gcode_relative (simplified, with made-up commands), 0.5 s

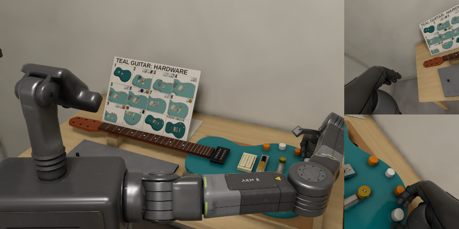R 416 -707 73, 0 0 -100, 100 -4 0, 36, tips 15 21 124, 24 72 125, 6 72 125, -10 41 61, -21 39 56. L 388 268 461, 1 -1 -100, -100 0 -1, 96, tips 15 12 123, 21 -106 124, 4 -106 125, -13 -107 122, -28 -104 102. Base. Camera -529 -263 817, 86 2 -51, 0 -100 -2

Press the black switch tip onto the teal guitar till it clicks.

T1 G91 G1 X0.6 Y0.2 Z19.8 A0.0 B0.0 C0.0 S36.0
T1 M100 (ring) 0.1 -0.2 1.3
T1 M100 (little) -0.7 -0.6 2.4
